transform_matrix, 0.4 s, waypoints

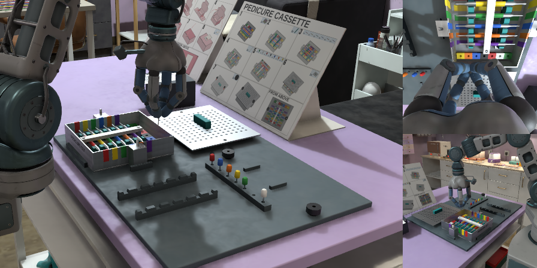R 504 41 107, -7 -1 -100, 70 71 -5, 5, tips 0 -11 157, 11 0 157, 0 13 157, -13 0 157. Base. Camera -19 -1006 544, 48 79 -39, 86 -51 2
matrix: -0.708 0.703 -0.065 0.504 0.705 0.709 -0.012 0.041 0.038 -0.054 -0.998 0.107; gripper: 0.005; thumb: 0.000 -0.011 0.157; index: 0.011 0.000 0.157; middle: 0.000 0.013 0.157; ring: -0.013 0.000 0.157
base: 0.000 0.000 0.000

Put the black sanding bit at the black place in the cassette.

matrix: -0.708 0.703 -0.066 0.497 0.705 0.710 -0.001 0.080 0.046 -0.048 -0.998 0.086; gripper: 0.000; thumb: 0.000 0.003 0.149; index: -0.009 0.001 0.145; middle: -0.001 -0.009 0.144; ring: 0.008 0.001 0.144
